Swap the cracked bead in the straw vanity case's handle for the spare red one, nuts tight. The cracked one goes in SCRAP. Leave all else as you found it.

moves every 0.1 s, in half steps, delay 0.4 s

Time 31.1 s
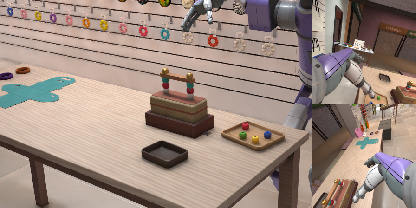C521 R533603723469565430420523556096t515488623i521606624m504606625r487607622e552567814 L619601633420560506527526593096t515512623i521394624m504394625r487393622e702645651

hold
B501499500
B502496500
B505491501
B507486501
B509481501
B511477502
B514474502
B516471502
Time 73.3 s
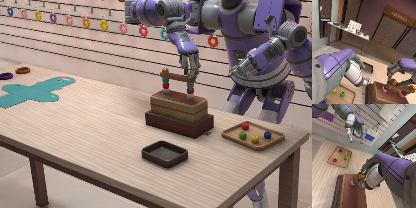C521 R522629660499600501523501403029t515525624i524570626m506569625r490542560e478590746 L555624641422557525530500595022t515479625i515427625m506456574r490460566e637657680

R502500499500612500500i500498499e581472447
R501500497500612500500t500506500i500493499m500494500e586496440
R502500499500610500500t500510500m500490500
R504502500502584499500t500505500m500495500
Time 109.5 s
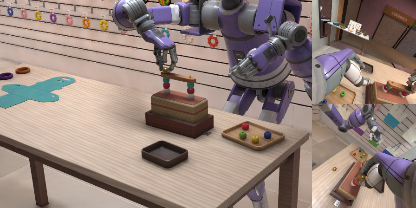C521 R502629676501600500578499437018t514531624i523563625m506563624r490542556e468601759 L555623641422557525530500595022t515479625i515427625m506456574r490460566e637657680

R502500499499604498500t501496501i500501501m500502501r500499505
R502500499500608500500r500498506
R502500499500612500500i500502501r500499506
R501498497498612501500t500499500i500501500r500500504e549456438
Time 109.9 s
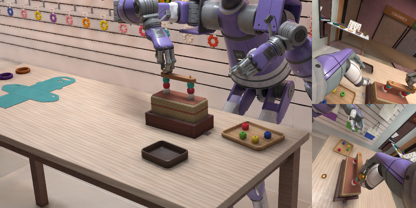C521 R502629676499600501534501406023t514529623i524567625m506566624r490542556e465595765 L556623641422557525530500595022t515479625i515427625m506456574r490460566e637657680

R501498497500614500500t500503500i500497500m500498500r500500503
R502500499500612500500t500505500i500494500m500492500r500500502e566472425
R502500499501602502500m500493500e569472432
R502500499503568501500t500504500i500494500
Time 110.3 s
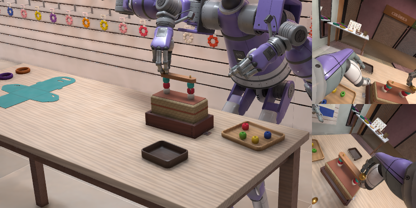C521 R503629676501600501449501414028t515525624i524568626m506568625r490540563e472584757 L556623641422557525530500595022t515479625i515427625m506456574r490460566e637657680

R503500501t500504500i500495500m500501500e525484483
R501500502502482499500t500501500i500499499e494486514
R501500502500446500500t501504498i499496498m500495498
R501500502500416500500t501509497i498493498m500493498r500500497
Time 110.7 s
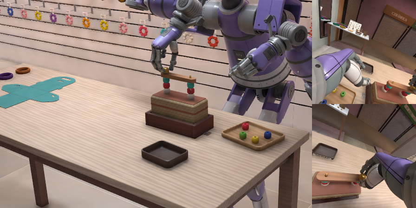C521 R503629676500600499404500473019t515530624i524563626m506563626r490540566e485579744 L556623641422557525530500595022t515479625i515427625m506456574r490460566e637657680

R499500503500400500500t501511497i498492498m500492498
R499500503500390500500t501512496i498492497m500493497r500500497
R499500503499388498500t501514496i499491497m500493497r500500497
R498500501499392498500t500514496
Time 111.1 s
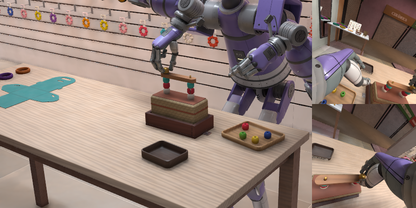C521 R503629676500600500411500454016t515532624i524562625m506563625r490540566e479578751 L556623641422557525530500595022t515479625i515427625m506456574r490460566e637657680

R498500501499396498500r500500497
R498500501499398498500r500500497
R497500499499398498500
R497500499502396499500r500501498
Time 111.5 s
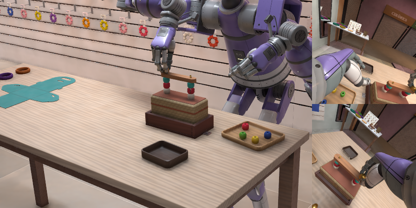C521 R503629676500600501472500404015t516532624i524561625m506562625r490540561e468587764 L556623641422557525530500595022t515479625i515427625m506456574r490460566e637657680

R499500498500394500500t500513496i498493498
R502500499499416498500t500506498i499496499m500497499
R502500499499458498500t501500500i501500500m500501500r500499501
R501500502498486501500t500499500i500501500
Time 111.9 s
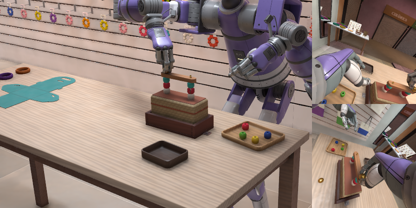C521 R502629676500600500545500411014t515532624i524561625m506562625r490540558e466597763 L556623641422557525530500595022t515479625i515427625m506456574r490460566e637657680

Rt500499500i500502500m500502500
R500500500501500502500t500499500i500503500m500502500
Rt500497500i500504500m500503500
Rt500495500i500506500m500505500r500500503
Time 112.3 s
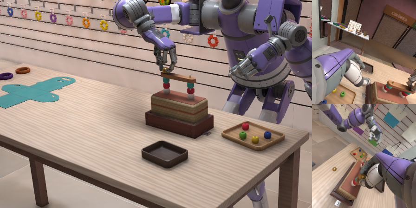C521 R502629676500600500582500442017t515530624i525561626m506563625r490541558e469601757 L555623641422557525530500595022t515479625i515427625m506456574r490460566e637657680

Ri499505500m500504500r500500505
R500500500500520500500r500500505
R500500500500546500500r500500504
R498500501500572500500r500500503e478476546
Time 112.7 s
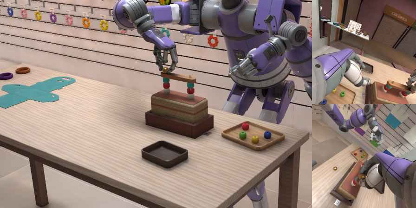C521 R502629676500600500582500443023t515528624i525565626m506566625r490540558e469601756 L556623641422557525530500595022t515479625i515427625m506456574r490460566e637657680

R501500502500590500500
R501498502500600500500
R503496501500604500500
R504500498499606498500
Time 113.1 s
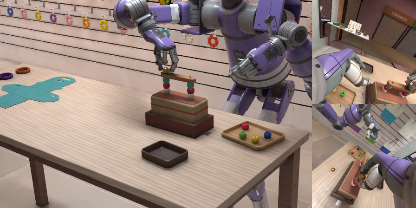C521 R502629676500600501567501426030t515525624i524569626m506569626r490540565e466599762 L556623641422557525530500595022t515479625i515427625m506456574r490460566e637657680

R504500498497610499500e529448468
R501500497498614501500
R501498497500612500500
R502502499502614499500t500504500i500495500m500495500e563468424
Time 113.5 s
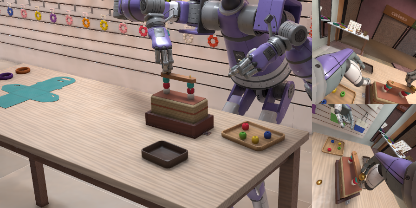C521 R502629676500600501501501400030t515525624i524569626m506569626r490540566e467589765 L556623641422557525530500595022t515479625i515427625m506456574r490460566e637657679

R502500499500612500500t500509500i500489500m500489500
R502498499501596502500t500503499i500498499m500498499
R502500499503556501500t501508498i499496498m500497498r500500498
R501502502502512499500t502512497i499495498m500494497r500500497
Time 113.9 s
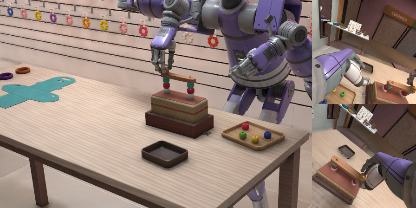C521 R503629676501600500428500431030t515525624i524569626m506569626r490540566e477581753 L556624641422557525530500595022t515479625i515427625m506456574r490460566e637657680

R501500502500470500500t501512497r500500497e482494522
R501500502500438500500t500507498i499496499m500495498r500500497
R499502503502410499500r500500497
R499502503502394499500t500507498i499495499r500500497e438520573
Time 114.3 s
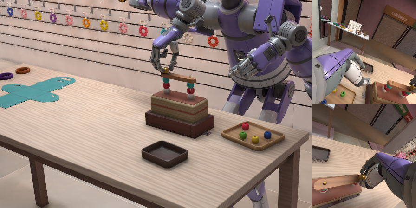C521 R503629676500600500402500479017t515532623i523563625m506564625r490540565e485580744 L556624641422557525530500595022t515479625i515427625m506456574r490460566e637657680

R499502503500388500500t500509497m499495498r500500497
R499500503499388498500t500511497i499494498m499494498r500501497
R498502501499390498500i499493498
R497502499499392498500r500501498
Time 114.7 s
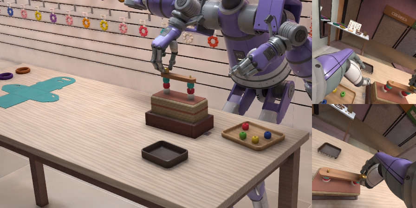C521 R503629676500600501425501434016t516533623i523563625m507563625r490540561e474581756 L556623641422557525530500595022t515479625i515427625m506456574r490460566e637657680

R497502499499394498500r500501499e487544509
R497502499499396498500
R499502498502396499500r500501499
R499502498502400499500t500508497i500495498m500495498
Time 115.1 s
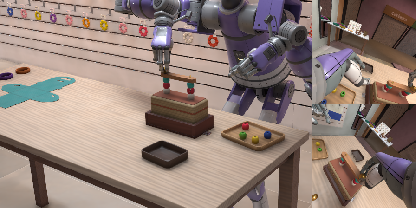C521 R503629676500600501487501401015t515533623i523563625m506564625r490541558e467589765 L556623641422557525530500595022t515479625i515427625m506456574r490460566e637657680

R502502499499432498500t500503499i500498499m500498499
R502502499t500499500i500501500m500501500r500499501
R500502500502518499500i500502500m500502500e495494512
R500502500502554499500t500499500i500503500m500503500
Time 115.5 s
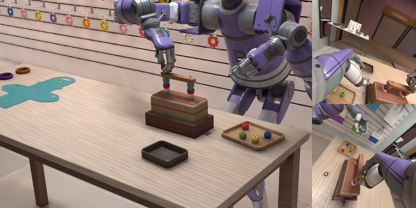C521 R502628676499600500567501426015t515533623i523562625m506563625r490542556e468599759 L556623641422557525530500595022t515479625i515427625m506456574r490460566e637657680

R500500500500580500500t500499500i500503500m500503500
R503498501500594500500t500497500i499503500m500503500e487458542
R503498501499600498500t500498500
R503500501499602498500t500497500i500502500r500499504
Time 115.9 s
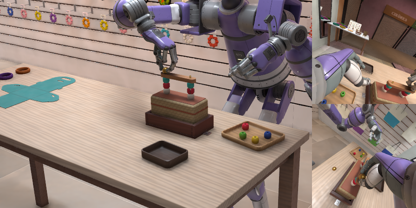C521 R502629676499600500573501432019t515531624i524564625m506565625r490542557e467599760 L556623641422557525530500595022t515479625i515427625m506456574r490460566e637657680

R502500499499606498500t500497501r500499505e521450483
R502500499500610500500m501501501r500499506
R501498497500614500500t500498501r500500505e546452444
R501500497500612500500t500501500i500502500r500500504
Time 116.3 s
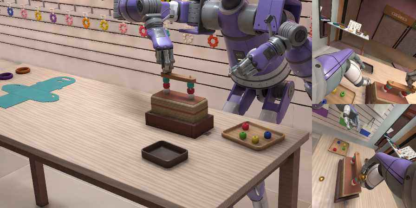C521 R502629676500600501514501401024t515528624i523567625m506568625r490541557e466590766 L556623641422557525530500595022t515479625i515427625m506456574r490460566e637657680

R501500497500612500500t500506500i500496501m500494500e567466424
R502500499501612502500i500490501
R502498499501586502500t500505500m500494500
R503500501503542501500t500505500m500494500
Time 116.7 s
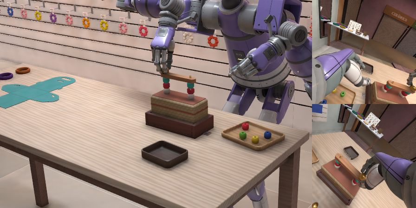C521 R503629676501600500439501421029t515525625i523568625m507569626r490540564e475580756 L556624641422557525530500595022t515479625i515427625m506456574r490460566e637657680

R501502502502498499500t500501500i500496499m500498499
R501502502502460499500t501507498i499494498m500496498r500500499
R501502502502428499500t502513496i499491497m499494497r500500497e455502549
R501500502500404500500t502516494i498490496m499492496
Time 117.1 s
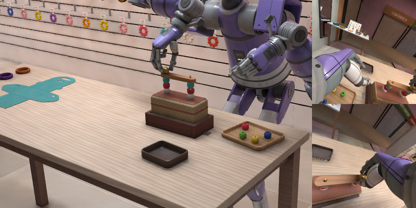C521 R503629676500600499403500474018t515530625i524562626m506564626r490540566e485578745 L556624641422557525530500595022t515479625i515427625m506456574r490460566e637657680

R501500502499392498500r500500497
R499500503499386498500i498491497m500493497r500500497e441534574
R498498501500388500500
R498498501500392500500r500500497
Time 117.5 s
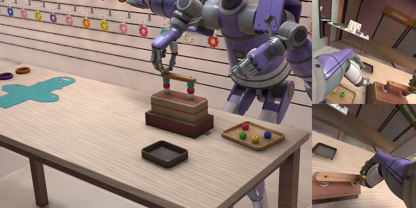C521 R503629676500600500416500445015t515532624i524561626m506562626r490540564e477579753 L556623641422557525530500595022t515479625i515427625m506456574r490460566e637657680

R498500501499396498500
R497500499499398498500t501514496r500501497
R497498499499398498500
R499498498499394498500e513556454
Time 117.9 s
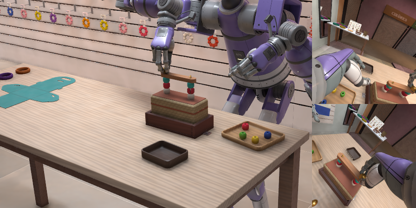C521 R503629676499600501483501401014t516532624i524561626m506562625r490540560e467587765 L556623641422557525530500595022t515479625i515427625m506456574r490460566e637657680

R500500500499402498500t500509497i499494498m500496498
R500500500500438500500t500502500i500499500m500499500
R500498500498476501500t500499500i500501500m500501500r500500501
Ri500502500m500502500
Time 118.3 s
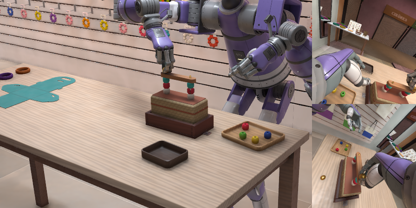C521 R502629676500600501546501411014t515532624i524561626m506562625r490541557e466595764 L556623641422557525530500595022t515479625i515427625m506456574r490460566e637657680

Rt500499500i500502500m500502500
Rt500498500i500503500m500502500
R500502500501500502500t500494500i500507500m500505500r500499502
Ri499506500m500504500r500499505
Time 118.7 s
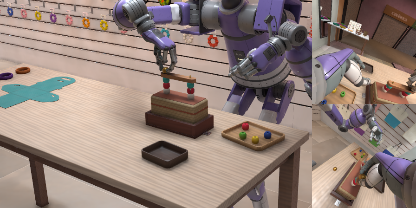C521 R502629676500600500582500443018t515530624i525562626m506563626r490541557e469602756 L556623641422557525530500595022t515479625i515427625m506456574r490460566e637657680

R500500500500510500500t500497500r500499506
R500500500500536500500r500500505
R500500500500562500500
R500498500500584500500r500500502e480466546
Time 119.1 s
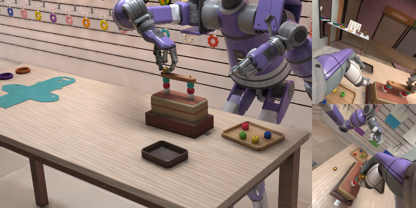C521 R502629676500600500582500443026t515526624i525567626m506568625r490541559e469601756 L556623641422557525530500595022t515479625i515427625m506456574r490460566e637657680

R500498500500596500500m501500500
R503500501500602500500
R503500501499604498500
R502500499499606498500
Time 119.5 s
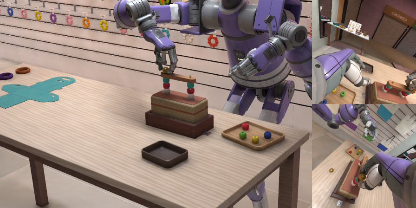C521 R502629676500600500560501420030t515524624i524569626m506569626r490540565e466598763 L555623641422557525530500595022t515479625i515427625m506456574r490460566e637657680

R502498499500610500500
R504498498500612500500e549452438
R503498496500614500500t500502500i500496500m500497500
R501500497501612502500t500508500i500493500m500494500
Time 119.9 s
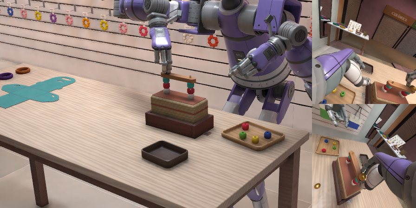C521 R502629676500600501488501401030t515524624i524569626m507569626r490540566e467589764 L556623641422557525530500595022t515479625i515427625m506456574r490460566e637657680

R502502499503608501500t500510500i500493500e571476427
R502500499501572502500t500504500i500493500m500494500e554474456
R503500501500530500500i500497499m500498499
R501500502500484500500t501505498i499496498m499496498r500500499e495490512
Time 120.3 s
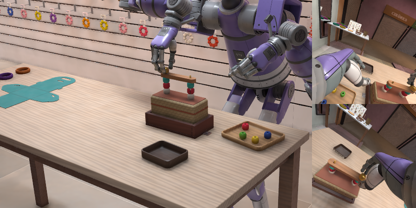C521 R503629676501600500420501440027t515526624i524567626m507567626r490540566e479581750 L556623641422557525530500595022t515479625i515427625m506456574r490460566e637657680

R501500502502450499500t502512496i499494497m499494497r500500497
R501500502502420499500t502516495i499492497m499492497
R498498501500400500500r500500497
R498498501499390498500t501513496r500500497
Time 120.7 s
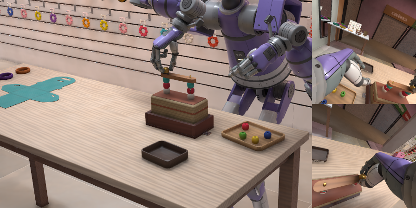C521 R503629676500600500402500478017t515531625i524562626m507564626r490540566e485577745 L556624641422557525530500595022t515479625i515427625m506456574r490460566e637657680

R498498501499386498500i498492498r500500497
R498498501499388498500r500500497
R498498501499392498500e468542543
R498498501499396498500r500501497
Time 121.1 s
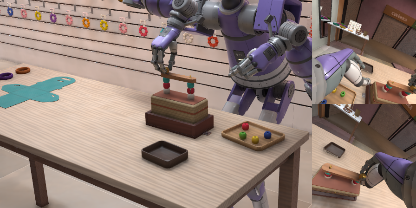C521 R503629676500600501434501425014t516533624i524561625m506562625r490540562e473582758 L556623641422557525530500595022t515479625i515427625m506456574r490460566e637657680

R497498499499396498500
R499498498499394498500
R499498498500392500500t500513496r500501499
R500498500499416498500t500506498i499496499m500497499
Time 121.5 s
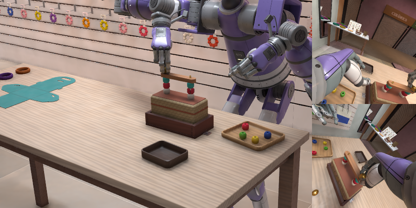C521 R503629676499600501508501400014t516533624i524561626m505562625r490540559e466591766 L556623641422557525530500595022t515479625i515427625m506456574r490460566e637657680

R502498499499456498500t501500500i500501500m500501500r500500501
R503498501500502500500t500499500r500499501e500492500
R501498502501540502500t500499500i500502500m500502500e486478531
R501500502501570502500t500499500i500502500m500503500
